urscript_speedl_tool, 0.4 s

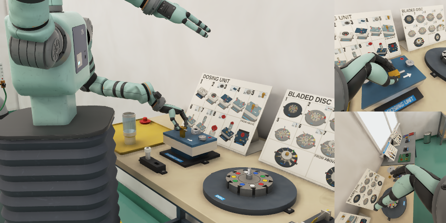R 70 64 1067, 61 43 67, 58 33 -74, 81, tips 13 -10 103, 18 89 104, 3 90 105. L 49 483 1466, 34 78 -53, -82 -3 -57, 14, tips 13 -25 105, 20 -51 105, 6 -52 105. Base. Camera 610, -1 27 96, 100 2 0

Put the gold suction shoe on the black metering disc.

speedl(in_tool([0.000, 0.000, 0.000, 0.00, 0.00, 0.00]), a=5) # right
rq_move(0) # right
set_thumb([0.000, 0.000, 0.000]) # right
set_index([0.000, 0.000, 0.000]) # right
set_middle([0.000, 0.000, 0.000]) # right
speedl(in_tool([-0.020, -0.002, 0.029, 0.00, 0.00, 0.00]), a=5) # left
rq_move(255) # left
set_thumb([0.000, 0.000, 0.000]) # left
set_index([0.000, 0.000, 0.000]) # left
set_middle([0.000, 0.000, 0.000]) # left
set_base([0.000, 0.000, 0.000])
